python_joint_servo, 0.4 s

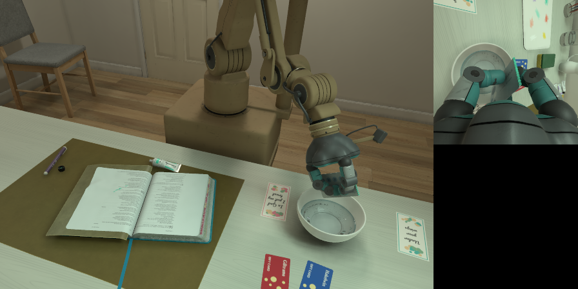R joints -45 21 150 -1 50 74, 413 384 887, 46 45 -77, 83 -52 19, 2, tips 0 -12 110, 9 5 110, -10 6 110. Torso joints 9. Camera 961 297 1343, -77 -27 -57, -34 94 1
arm.servo_j([-0.790, 0.372, 2.613, -0.014, 0.872, 1.290])
arm.gripper.move(0.002)
arm.move_thumb(0.000, -0.012, 0.110)
arm.move_index(0.009, 0.005, 0.110)
arm.move_middle(-0.010, 0.006, 0.110)
torso.move(0.009)

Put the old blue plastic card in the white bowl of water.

arm.servo_j([-0.787, 0.404, 2.640, -0.003, 0.874, 1.275])
arm.gripper.move(0.000)
arm.move_thumb(0.000, -0.010, 0.108)
arm.move_index(0.004, 0.003, 0.105)
arm.move_middle(-0.005, 0.004, 0.105)
